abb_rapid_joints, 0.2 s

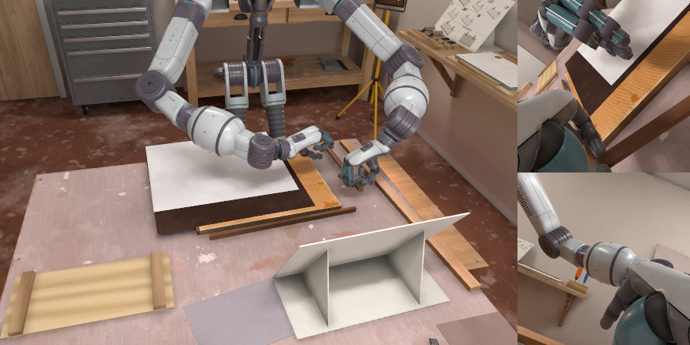R joints 62 33 -65 85 141 -52 -85, 611 76 887, -20 71 -67, 4 69 72, 15, tips 22 33 153, 23 83 155, 9 54 93. L joints 64 38 -54 81 87 -65 -73, 743 148 817, 19 -3 -98, 9 100 -1, 4, tips 24 -40 133, 27 -72 136, 9 -55 79. Torso joints 511. Base. Camera 1782 -453 1678, -79 20 -57, 24 97 2
T_ROB_R: MoveAbsJ [62.3,33.4,-65.3,84.8,141.2,-52.0,-85.0], vmax, fine, tool0;
T_ROB_R: g_MoveTo 15.3;
T_ROB_R: Set_thumb [21.5,33.1,153.0];
T_ROB_R: Set_index [22.7,83.4,155.0];
T_ROB_R: Set_middle [8.8,54.3,92.8];
T_ROB_L: MoveAbsJ [64.3,37.6,-53.6,81.4,87.2,-65.4,-73.2], vmax, fine, tool0;
T_ROB_L: g_MoveTo 3.5;
T_ROB_L: Set_thumb [24.2,-39.9,133.3];
T_ROB_L: Set_index [26.8,-72.3,135.5];
T_ROB_L: Set_middle [8.8,-55.4,78.6];
Set_torso [510.6];
Set_base [0.0,0.0,0.0];

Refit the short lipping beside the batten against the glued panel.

T_ROB_R: MoveAbsJ [62.0,33.0,-65.4,84.5,140.9,-51.8,-85.1], vmax, fine, tool0;
T_ROB_R: g_MoveTo 15.9;
T_ROB_R: Set_thumb [21.3,32.5,153.3];
T_ROB_R: Set_index [22.3,83.5,154.9];
T_ROB_R: Set_middle [7.9,54.4,92.5];
T_ROB_L: MoveAbsJ [63.9,38.3,-52.7,82.8,87.7,-64.7,-73.4], vmax, fine, tool0;
T_ROB_L: g_MoveTo 0.0;
T_ROB_L: Set_thumb [25.3,-48.7,129.2];
T_ROB_L: Set_index [28.4,-63.2,131.2];
T_ROB_L: Set_middle [8.8,-55.4,78.5];
